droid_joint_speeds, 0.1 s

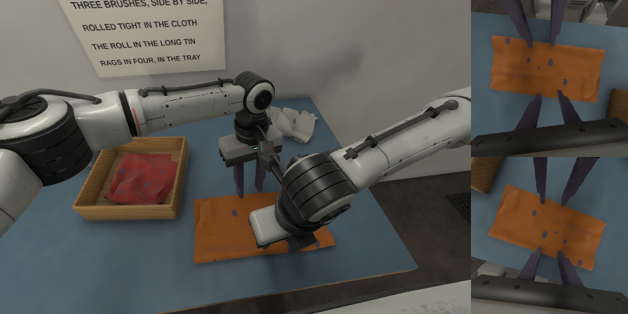R joints 88 38 -104 141 70 -84 97, 286 -127 55, 12 0 -99, 13 -99 2, 42. L joints 84 -8 -96 64 96 -86 -97, 421 -99 49, -16 0 -99, -20 98 4, 41. Torso joints 370. Base. Head -10 50. Camera 146 -13 515, 63 -11 -76, -18 -98 0

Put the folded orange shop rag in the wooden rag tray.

[-0.19, -0.25, -0.05, -0.04, -0.30, -0.08, 0.68, 0.68, -0.10, -0.18, -0.05, -0.28, 0.01, 0.02, -0.74, 0.68, 0.037, 0.000, 0.000, 0.00, 0.00, 0.00]
